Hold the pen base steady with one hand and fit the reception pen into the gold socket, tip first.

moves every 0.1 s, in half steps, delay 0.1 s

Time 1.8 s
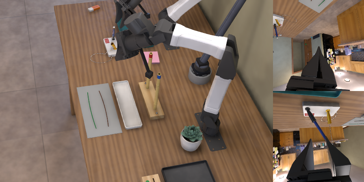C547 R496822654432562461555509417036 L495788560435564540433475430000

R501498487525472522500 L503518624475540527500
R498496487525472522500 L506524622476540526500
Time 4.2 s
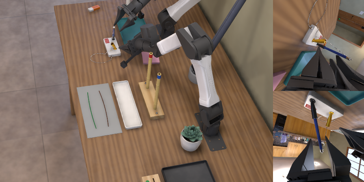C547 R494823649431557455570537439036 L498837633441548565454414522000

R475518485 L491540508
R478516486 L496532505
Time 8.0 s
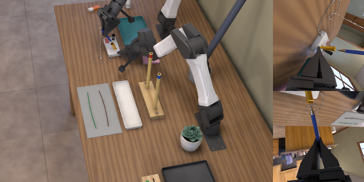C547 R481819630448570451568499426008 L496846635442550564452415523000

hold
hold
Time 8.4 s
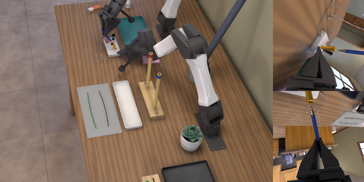C547 R481819630448570451568499426008 L496846635442550564452415523000

R504512502498500501500
R508520504
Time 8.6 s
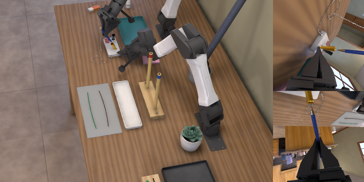C547 R481819630448570451568499426008 L496846635442550564452415523000

R509524506
R508526509
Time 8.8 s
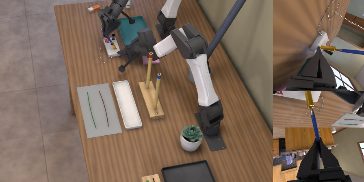C547 R482821630448569451568499426008 L496846635442550564452415523000

R510528510
R511526509
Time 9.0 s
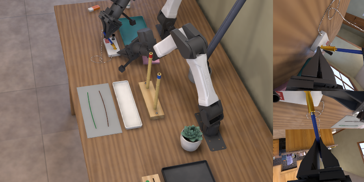C547 R483824631448569451568499426008 L496846635442550564452415523000

R511524509
R510520508
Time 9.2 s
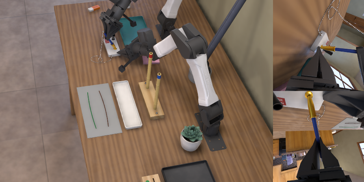C547 R484826632447569450568499426008 L496846635442550564452415523000

R509518506
hold
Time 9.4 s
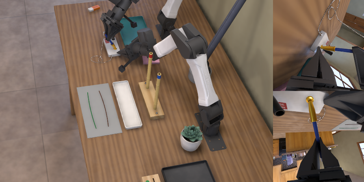C547 R484828633447569450568499426008 L496846635442550564452415523000

hold
hold
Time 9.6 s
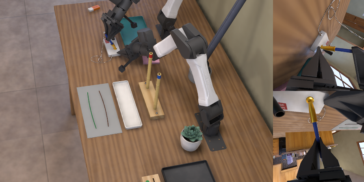C547 R484828633447568450568499426008 L496846635442550564452415523000

R506508501502500499528
hold
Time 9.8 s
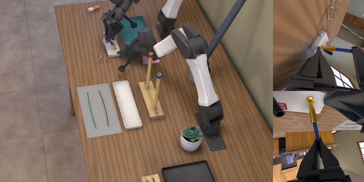C547 R484828633447568450568499427010 L496846635442550564452415523000

R502506503
hold
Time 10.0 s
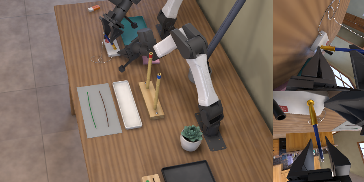C547 R485829633447569450568499426036 L496846635442550564452415523000

R505496504 L516542482488500486500
R512486511 L510526490493500490500
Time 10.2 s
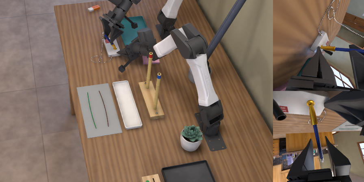C547 R485829633447569450568499426036 L496846635442550564452415523000

R522472519 L505508497497498495500
R530460526 L500494500501498497500
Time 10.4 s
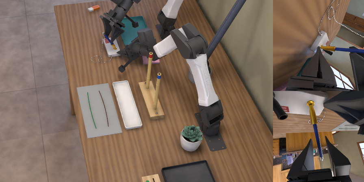C547 R486827634447569450568499426036 L496845635442550565452415523000

R536448531500498500516 L501472497502498499500
R538438535 L509448492
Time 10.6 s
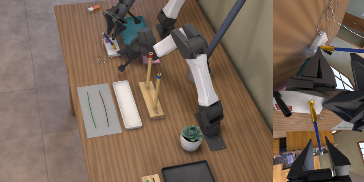C547 R489823637447569450568499426040 L496844635442549565453415522000

R537436533499500498509 L517432476502500499527
R532444529 L530434462
